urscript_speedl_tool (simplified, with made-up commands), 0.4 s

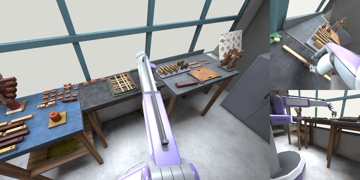R 149 615 898, 0 100 0, 92 0 38, 18, tips 15 31 122, 23 64 123, 6 64 123, -9 31 78, -18 32 70. Base. Camera 1487, 0 68 73, 100 0 0

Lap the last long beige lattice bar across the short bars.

speedl(in_tool([-0.001, 0.000, 0.016, 0.00, 0.00, 0.00]), a=5)
rq_move(205)
set_thumb([0.000, 0.000, 0.000])
set_index([0.000, 0.000, 0.000])
set_middle([0.000, 0.000, 0.000])
set_ring([0.000, 0.000, 0.000])
set_little([0.000, 0.000, 0.000])
set_base([0.000, 0.000, 0.000])
